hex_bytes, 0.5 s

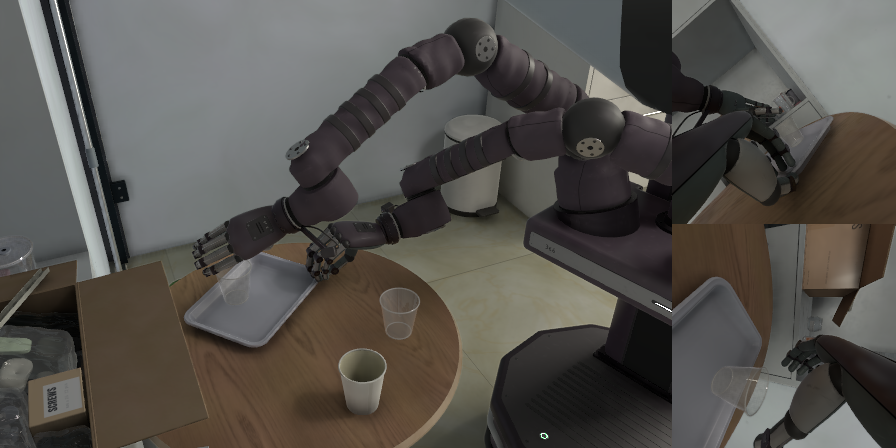R -212 718 1005, -53 64 56, -72 0 -69, 99, tips 15 -15 139, 21 99 140, 4 98 141, -13 99 136, -27 102 121. L -54 803 1062, -61 77 -19, 73 64 22, 8, tips 15 -29 139, 20 -51 140, 4 -52 140, -12 -50 136, -27 -50 121. Camera 1528, -1 55 84, 100 2 0

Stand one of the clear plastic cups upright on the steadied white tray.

8467BE79A7FD89185F2198008008008008008008008008008008008008008008008068257E4800800800E8F7F58728128047B98138097B181C7FD7CB8098007E6800
